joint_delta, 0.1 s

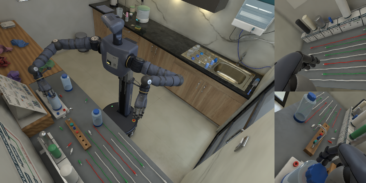R joints 83 52 -91 75 122 -66 -69, 575 -268 1065, 0 0 -100, 13 99 0, 56, tips 15 11 125, 24 82 126, 7 82 125, -10 40 66, -21 39 59. L joints 107 107 -85 137 74 -83 49, 359 429 1211, 0 0 -100, -94 -34 0, 96, tips 15 12 123, 21 -106 124, 4 -106 125, -13 -107 122, -28 -104 102. Torso joints 827. Base. Camera 915 702 2079, -60 -31 -74, -56 82 11

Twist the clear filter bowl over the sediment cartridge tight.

R493412520365521319263499t500500500i500500500m500501500r500500500l500500500 L498502497501498504500500 T502 B500500500
